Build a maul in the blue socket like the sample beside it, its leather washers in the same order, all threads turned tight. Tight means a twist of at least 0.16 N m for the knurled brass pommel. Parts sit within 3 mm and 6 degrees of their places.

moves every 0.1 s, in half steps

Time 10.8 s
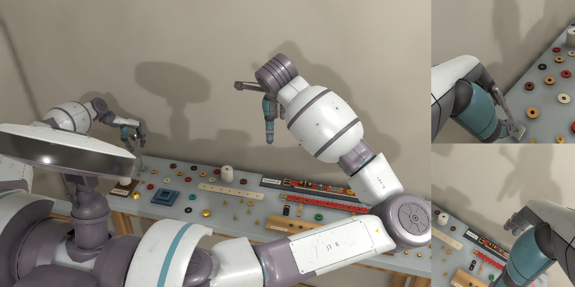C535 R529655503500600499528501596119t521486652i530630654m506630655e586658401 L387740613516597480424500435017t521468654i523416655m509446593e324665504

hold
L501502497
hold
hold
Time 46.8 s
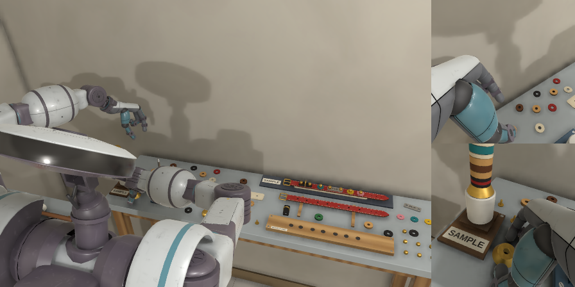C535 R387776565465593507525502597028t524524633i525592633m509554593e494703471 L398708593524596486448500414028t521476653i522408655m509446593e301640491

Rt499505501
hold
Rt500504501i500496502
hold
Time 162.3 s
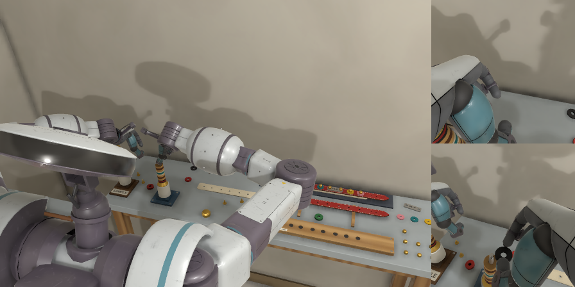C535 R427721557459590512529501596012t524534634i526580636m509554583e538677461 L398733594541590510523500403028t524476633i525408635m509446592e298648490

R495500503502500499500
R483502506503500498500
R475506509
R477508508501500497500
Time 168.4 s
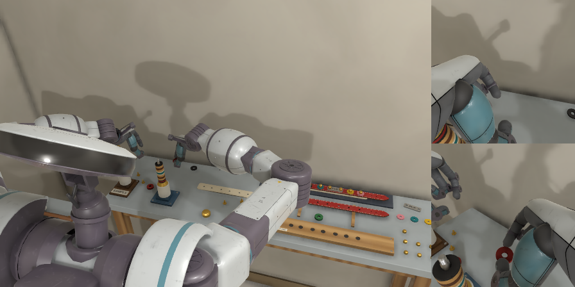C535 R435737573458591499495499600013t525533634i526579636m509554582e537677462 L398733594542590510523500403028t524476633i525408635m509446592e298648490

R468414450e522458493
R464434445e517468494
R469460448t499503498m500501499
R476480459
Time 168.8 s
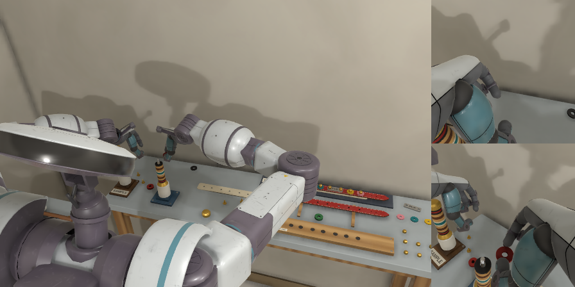C535 R429722562458591499495499600013t525534634i526580636m509555580e541670460 L398733594542590510523500403028t524476633i525408635m509446592e298648490

R485496476
Rt500501499i501495498
Rt499500499i500497499m500500501
Rm500500502
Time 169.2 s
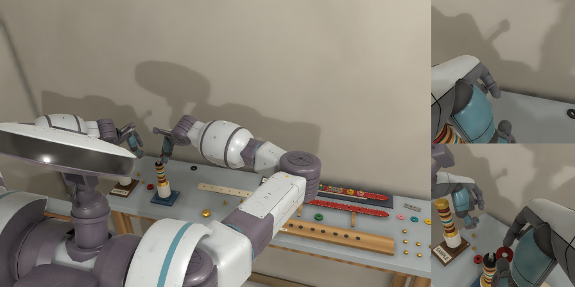C535 R427722559458591498495499600013t525533634i526579636m509556579e541670460 L398733594542590510523500403028t524476633i525408635m509446592e298648490

R497500499m500499503
R486500500t500501499m500499503
R474502500
R471506502
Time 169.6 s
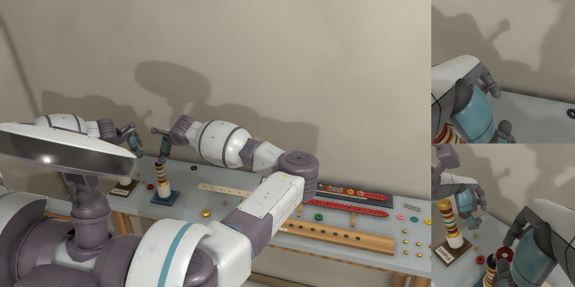C535 R424722559458591498495500600013t524533633i526579636m509554583e540670461 L398733594541590510523500403028t524476633i525408635m509446592e298648490

R477508501
R486508500501500502500
R493510500
R497514499e498502501
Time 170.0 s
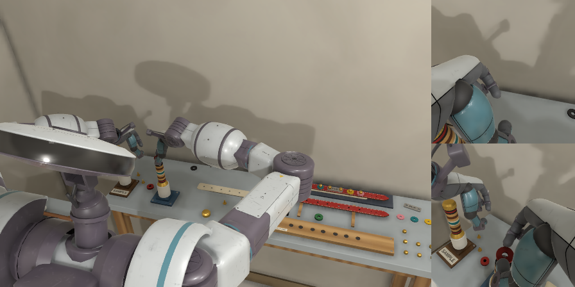C535 R421723559457590499495499600013t524533633i526579636m509554583e537672462 L398733594541590510523500403028t524476633i525408635m509446592e298648490

R500518500
R501524502
R500532500
R500522500
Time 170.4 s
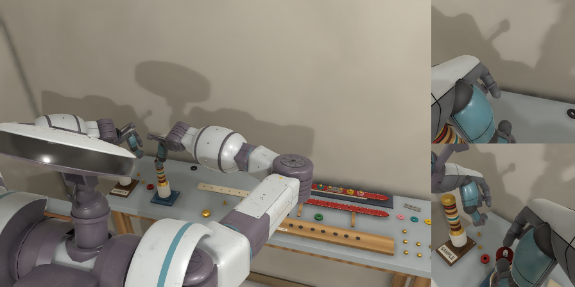C535 R420728559457590498495499600013t524533633i526579636m509554583e537674462 L398733594541590510523500403028t524476633i525408635m509446592e298648490

hold
hold
hold
Rm500500501
R506500501t500501500i500499500m500500501
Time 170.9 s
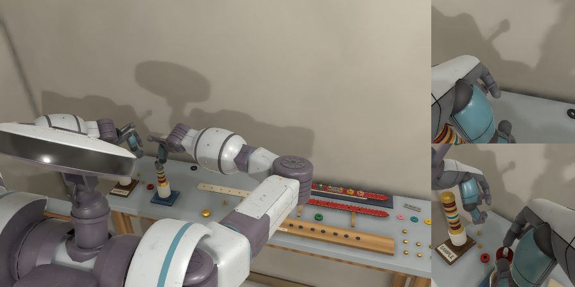C535 R421729559457590499495499600013t524533633i526579636m509554583e537675462 L398733594542590510523500403028t524476633i525408635m509446592e298648490

R520496501t500499500i500501500m500500499
R539490501m500500499 L503500501
R559482495t500498500i500502500e539482475 L521500503500490500500
R576476489t500496500i499506500m500500505e551476465 L542502506500478500500
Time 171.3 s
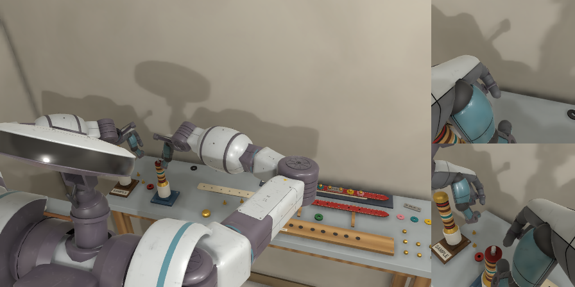C535 R428727559457590499495499600015t524532633i526580636m509554583e542673459 L399733594541590511525500403028t524476633i525408635m509446592e300648491

R588470481500500500500t500493500i499509499m500500507e562476455 L562508508500468500500
R595472474t500491503i499511499m500500507e565478449 L570516509499464503500e579508549
R596472472t499494502m500500505e563480443 L571526511499460503500e593512552
R594466473t500498500m500500503e559476440 L571526514501460502500e598514549
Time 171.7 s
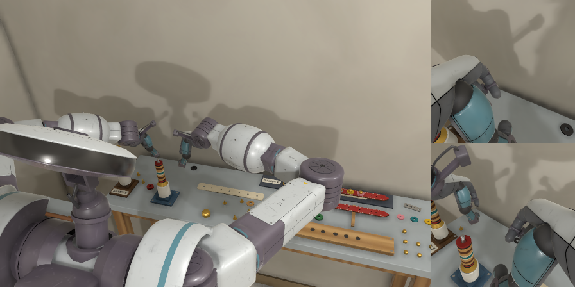C535 R447721555457590499495499600029t524523635i525592635m509554591e555668448 L412736597538590520549499413028t524476633i525408635m509446592e314650500

R592468469t500501498m500500502e556478440 L566536510501460502500e603524545
R592470469e554480439 L563542509501460502500e607530541
R593468471 L564544511501460502500e611532536
R594468473 L565544513501460502500e615536531
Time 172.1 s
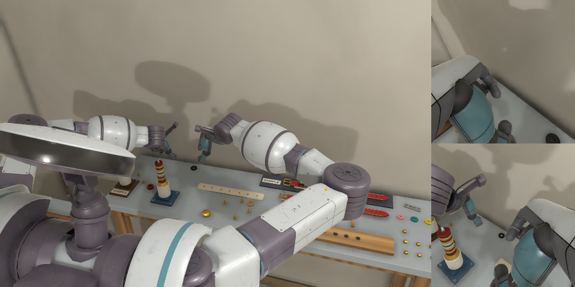C535 R467714549457590499495499600029t524524633i525593635m509554592e567664435 L425744600530590530571499430028t524476633i525408635m509446592e336655509

R591472472497500499500 L564546511501460502500e621540525
R584472475 L564544511501460502500e623542518
R565476479 L565542513501460502500e628544510
R545486485 L563550509501460502500e630552502
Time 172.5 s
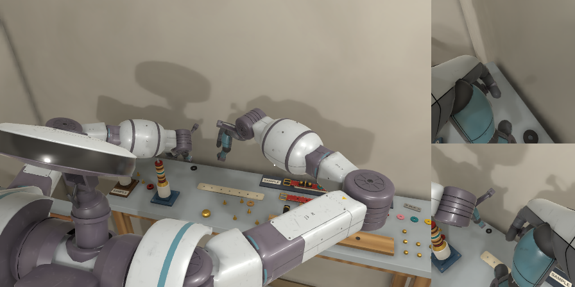C535 R484709544458591498495500600029t524524633i525593635m509554592e575661423 L438753602520591537588499453028t524476633i525408635m509446592e361664513

R525490494 L555550512501462502500e624554494
L546552513501466502500e616554485
L530554509501474502500e593550483
L517546508500482500500e567540483
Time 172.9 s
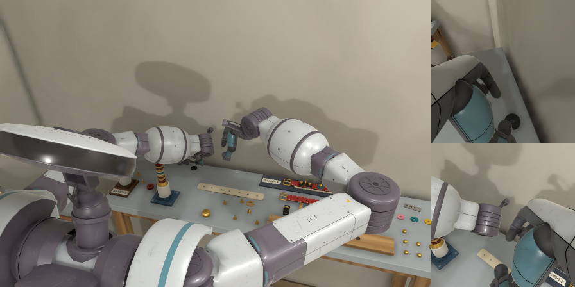C535 R488708543458591498495500600029t524524633i525593635m509554592e577661421 L448764605510591541597500476028t524476633i525408635m509446592e385675511

L504526507
L501508502
L498500501503500501500
hold
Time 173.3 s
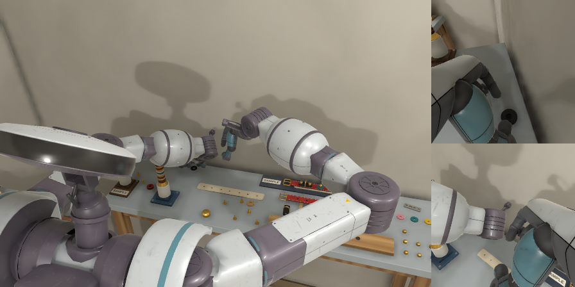C535 R487708543458591498495500600029t524524633i525593635m509554592e577660421 L448768606509591541598500480028t524476633i525408635m509446592e389678510

hold
hold
hold
hold
L500498500
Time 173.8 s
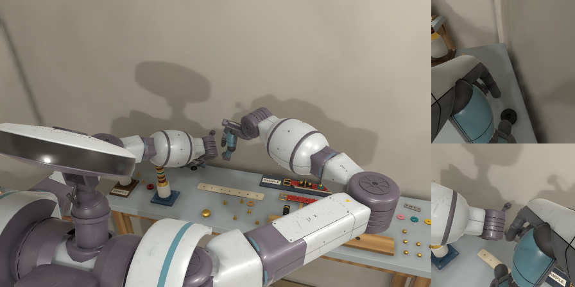C535 R487708543458591498495500600029t524524633i525593635m509554592e577661421 L448768606509591542598500480028t524476633i525408635m509446592e389678510

hold
hold
hold
L506514510t500497500i500503500
L513526520t500496500i500504500
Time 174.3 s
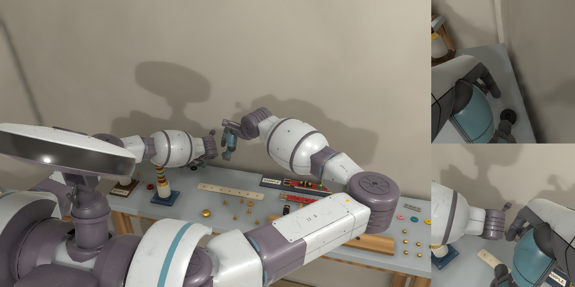C535 R487708543458591498495500600029t524524633i525593635m509554592e577660421 L449768607509590542598500480027t524475633i525409635m509446592e390679510

L514532517t500496500i500505500
L508524512t500496500i501505500
L502512503t500497500i501505500
Lt500497500i501505500
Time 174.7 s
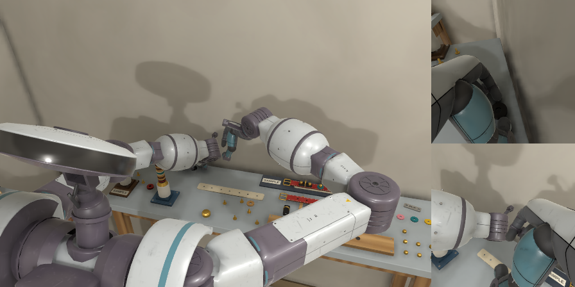C535 R488708543458591498495500600029t524524633i525593635m509554592e577661422 L451774609509591541598500480019t524470633i526415635m509446592e397684507

Lt500497500i501505500
Lt500497500i501505500
Lt499497500i500505500
Lt500497500i500505500
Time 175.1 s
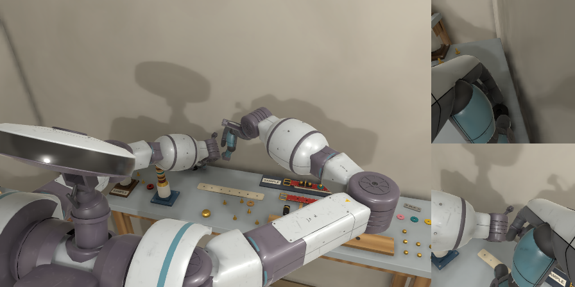C535 R487708543458591498495500600029t524524633i525593635m509554592e576661422 L450773609509591542598500480013t524467633i526421636m509446592e396684507

Lt500501499i500501499
L500498500t500498498i500503498m500500499
L500478500500502500500t501496498i501504497m500501496
L496454498500504500500t501495499i501505498
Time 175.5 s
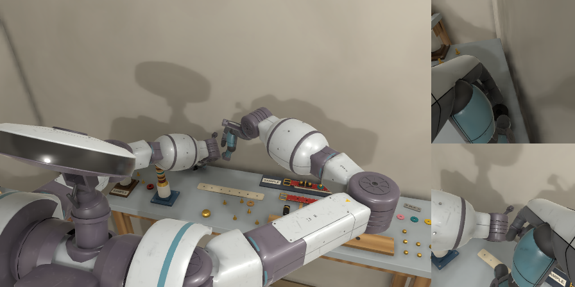C535 R488708543458591498495500600029t524524633i525593635m509554592e577661421 L451772609509591542598500479013t524467633i526421635m509446591e395683508

L487428487500512500500t500495498i501507497m500500496e434440526
L478414474498520501500m500500496e402424530
L465410456497528499500m500500496e374418526
L455418441497534499500m500500496e359424517
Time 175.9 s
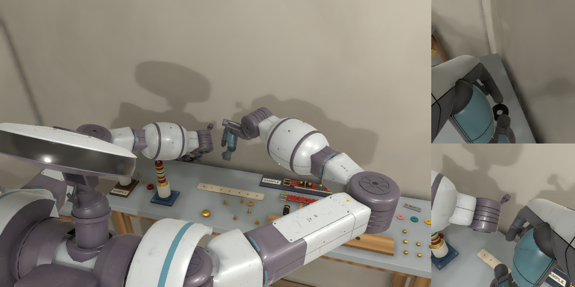C535 R488708543458591498495500600029t524524633i525593635m509554592e577661421 L447755604514590540594500466012t525466634i526421635m509446586e376668513

L453416438499536498500e358424506
L453418435497536499500m500500496e365430494
L454418437497536499500e372436485
L454418437497536499500e376440478
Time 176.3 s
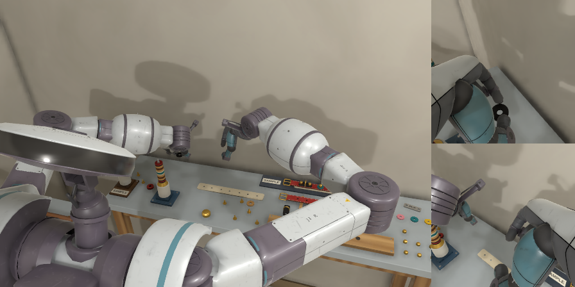C535 R487708543458591498495500600029t524524633i525593635m509554592e576660421 L438738590524590536582501443012t525466634i526421635m509446581e348654512

L453418438497536499500m500499498e381444470
L452418436497538499500e382448462
L449430433497538499500e380458454
L448446427497538499500i501507498m500499499e384474449
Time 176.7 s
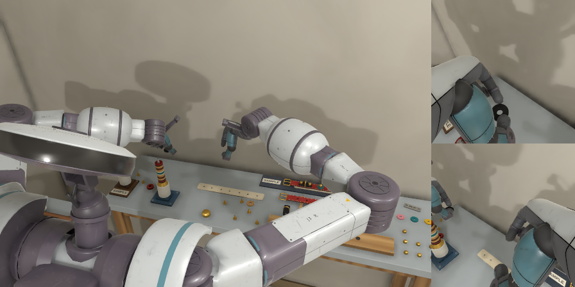C535 R487707543458591498495500600029t524524633i525593635m509554592e576660421 L428721576532590528564501423013t525466634i526421635m509445579e323643504

L447470425497538499500e385488443
L449486428499536498500e396496441
L457504440497528499500
L469508456497520499500
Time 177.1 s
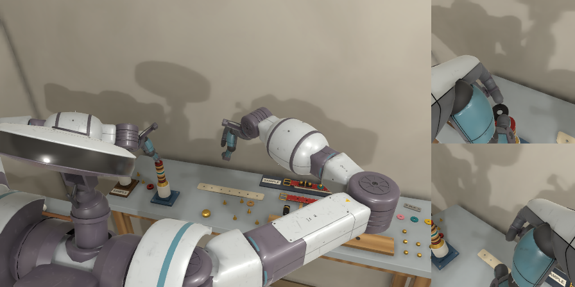C535 R487707543458591498495500600029t524524633i525593635m509554592e576660421 L418717561538591519544501410013t525466634i526421636m509445578e303642493

L485508476499512498500
L496504493
hold
R500500500 L501500502498500501500
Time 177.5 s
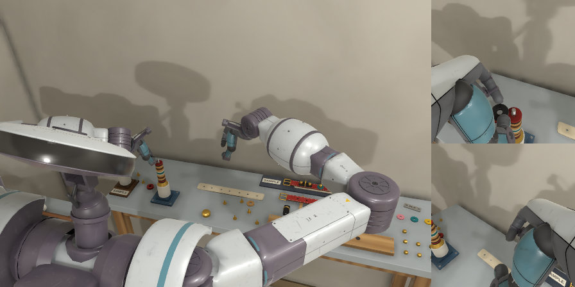C535 R488708543458591498495500600029t524524633i525593635m509554592e576660421 L416718558539590517539500408013t525466634i526421636m509445578e298643490

hold
hold
L512500507501500502500
L524502515
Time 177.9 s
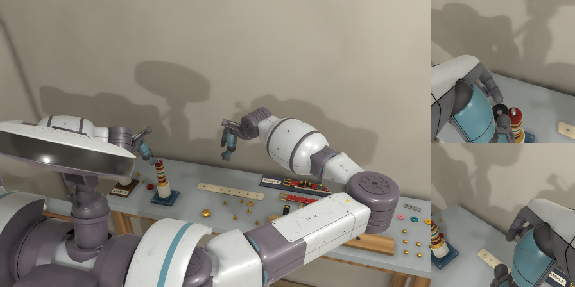C535 R487708543458591498495500600029t524524633i525593635m509554592e576660422 L417718558539591517539500408013t525466634i526421636m509445578e300643490

L528506518501500502500
L525508513501500502500
L514508507e516496511
L507508503
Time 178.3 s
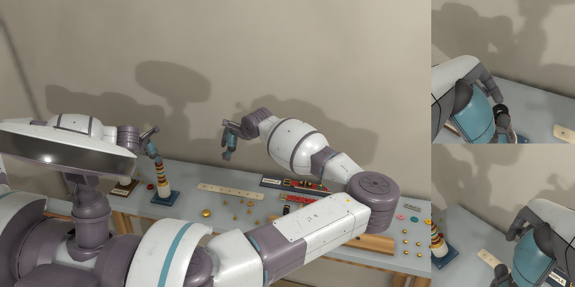C535 R488708543458591498495500600029t524524633i525593635m509554592e577660421 L422720561538591517539501408013t525466634i526421636m509445578e305643494

L501512502
L500518500
L500522500
L500520500
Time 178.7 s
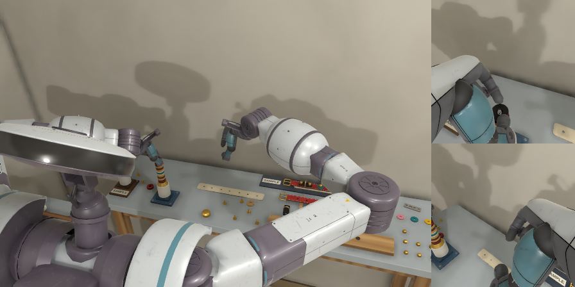C535 R487708543458591498495500600029t524524633i525593635m509554592e576660421 L422723561538591517539501408013t525466634i526421636m509445578e306644495

L500514500
hold
hold
Lt498496498i501507496
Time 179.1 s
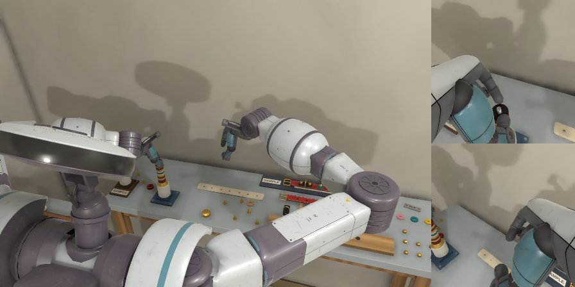C535 R487708543458591498495500600029t524524633i525593635m509554592e576660421 L422724561538591517539501408013t525466634i526421636m509445578e306645495

Lt499497498i501506497
L498500501t500499499i500502499
L497498499t501500500i500500501
L491484494t501501500i500499500
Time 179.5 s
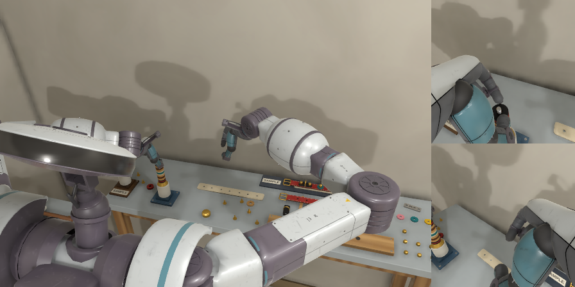C535 R487708543458591498495500600029t524524633i525593635m509554592e576660421 L422724561538591517539501408013t525466634i526420636m509445578e306645495

L491470487498502501500t500502500e489480490
L514456474497508507500t500502500i500497500m500500502e504468500
L543454463498514511500t499505500i499493500m500501507e528464513
L566484455495518515500t500508501i499491499e554474529
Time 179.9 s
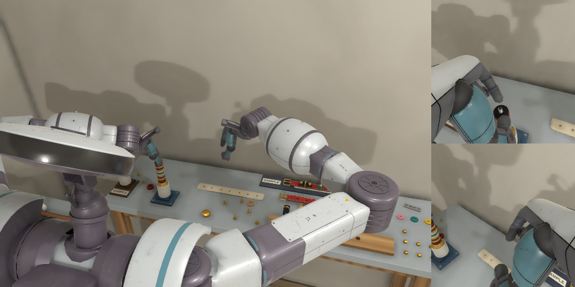C535 R487707543458591498495500600029t524524633i525593635m509554592e576660421 L425716556535592514534502406017t525469634i526417636m509445581e306640495

L578520455495522518500t499509502i499490499m500500507e572484537
L576554458496522519500t499505501i499494499m500500507e579504542
L567570464497522518500t500501499m500500507e577514538
L561588461496520517500t500499498e583526537
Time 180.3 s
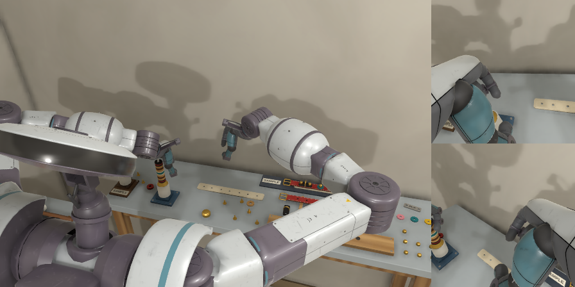C535 R488708543458591498495500600029t524524633i525593635m509554592e577661422 L440726547524597506519502402030t524477635i524408635m509446591e322640503

L563578464498520516500e583522532
L562582460498520516500e586526530
L563584462498520516500e587532527
L564582463499522517500e589534524
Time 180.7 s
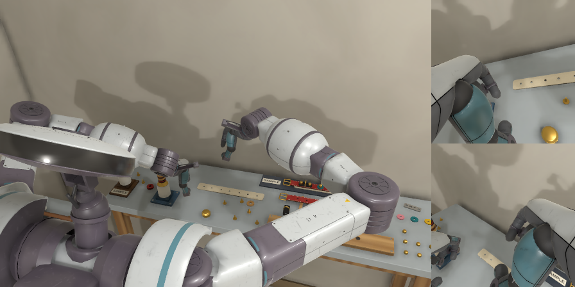C535 R487708543458591498495500600029t524524633i525593635m509554592e576661422 L453744539513599502504501400029t524476633i524408635m509446593e340645510

L563580464499520517500e588534519
L552578469499518513500e580536513
L540570477499514510500e565534508
L525558487500510507500e545532504
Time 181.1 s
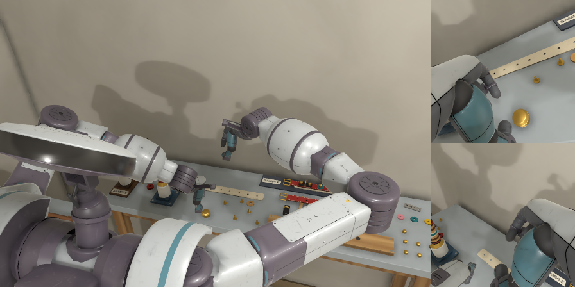C535 R488708543458591498495500600029t524524633i525593635m509554592e576660422 L464760533502600500491500400029t524476633i524408635m509446593e357652513

L516548492500506504500e530528502
L506526498
L502510499
hold
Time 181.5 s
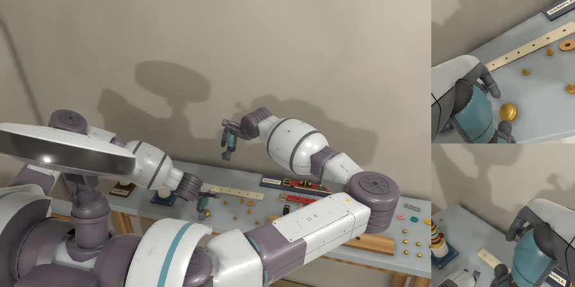C535 R487708543458591498495500600029t524524633i525593635m509554592e576660422 L466767532500600500488500401029t524476633i524408635m509446593e362656514

hold
L500508500
L503516501
L503524501
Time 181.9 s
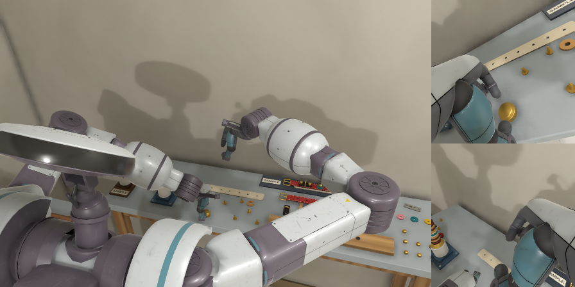C535 R487708543458591498495500600029t524524633i525593635m509554592e576660421 L466768532500600500489500401029t524476633i524408635m509446593e362658514

L503526501
L500524500e507512500
L500518500
hold
